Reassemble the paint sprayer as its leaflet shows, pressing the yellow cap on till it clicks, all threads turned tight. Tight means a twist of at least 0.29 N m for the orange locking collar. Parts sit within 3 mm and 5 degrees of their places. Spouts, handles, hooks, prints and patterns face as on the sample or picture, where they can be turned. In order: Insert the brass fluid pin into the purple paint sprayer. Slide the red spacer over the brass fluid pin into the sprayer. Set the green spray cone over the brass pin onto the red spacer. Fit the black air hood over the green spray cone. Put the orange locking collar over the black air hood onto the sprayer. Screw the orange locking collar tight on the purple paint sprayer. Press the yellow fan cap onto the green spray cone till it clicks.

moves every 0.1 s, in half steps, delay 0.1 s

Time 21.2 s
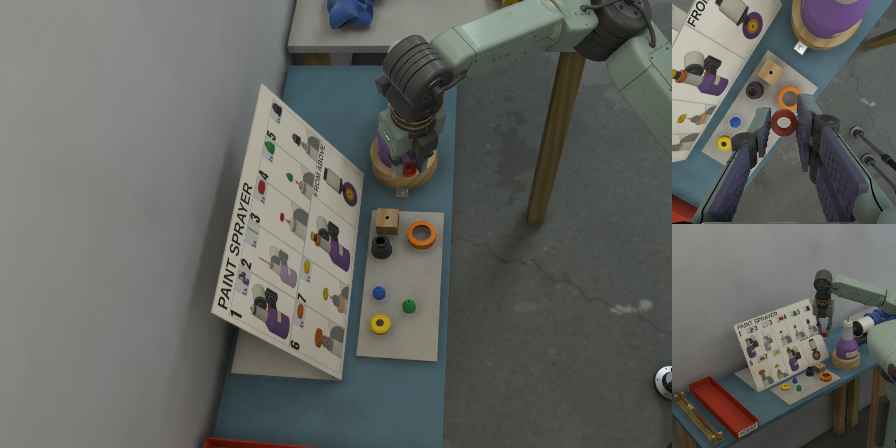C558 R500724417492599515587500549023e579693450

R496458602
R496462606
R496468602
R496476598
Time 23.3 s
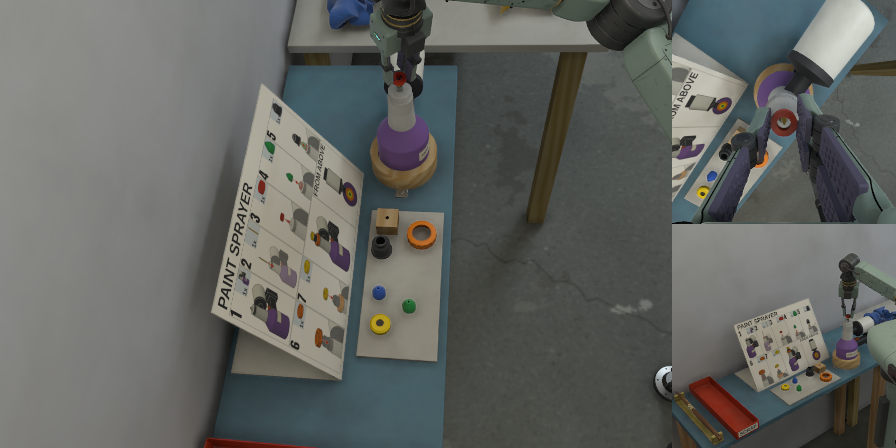C558 R498720459492598515587500549023e587694455

R500510500
R500510500
R500510498e498512504
R500510498
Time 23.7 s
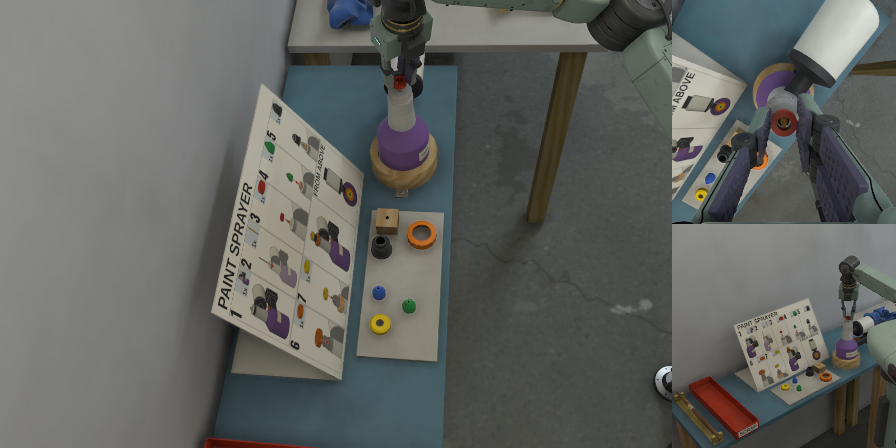C558 R498722459492598515587500549023e587695456

R498512500
R500512502
R500512500
R500510500
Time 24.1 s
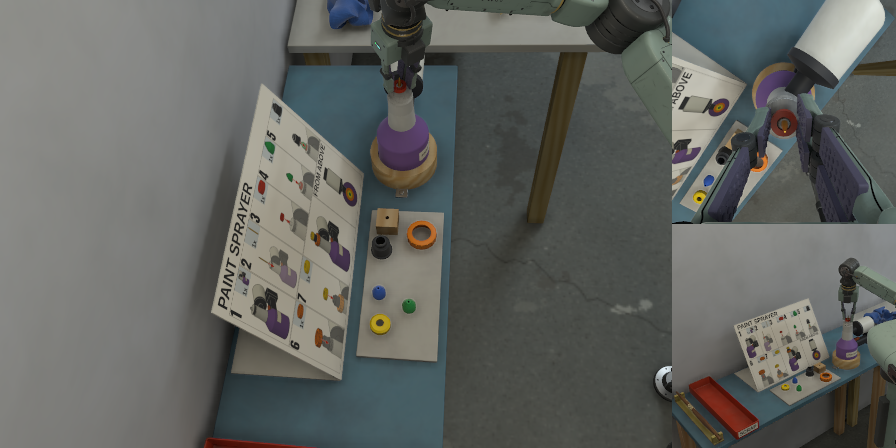C558 R498724459492598515587500549023e587697456

R500508500
R500504500
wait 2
R500502500500500500511
R500500500
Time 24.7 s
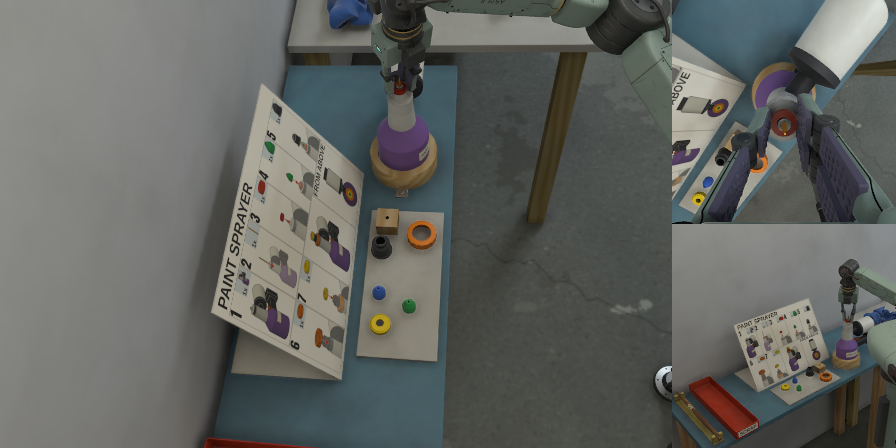C558 R498726459492598515587500549023e587698457

hold
hold
hold
hold
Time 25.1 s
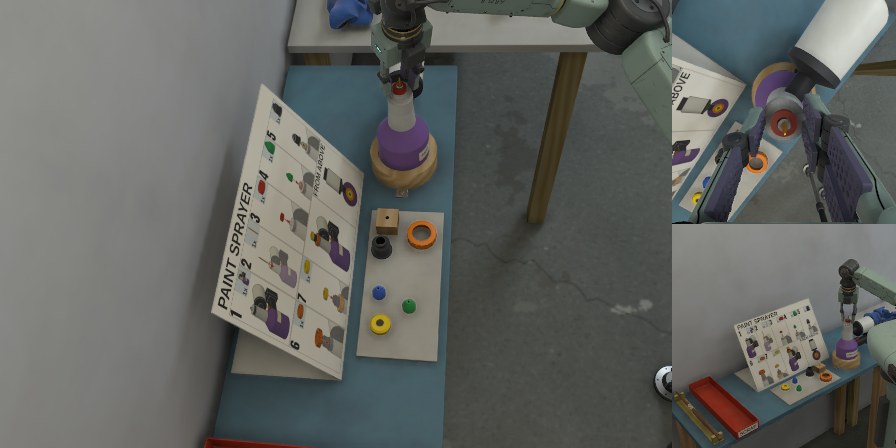C558 R498726459492598515587500549035e587698457

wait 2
R500478500
R500458500
R500450494
R499458484500498500500
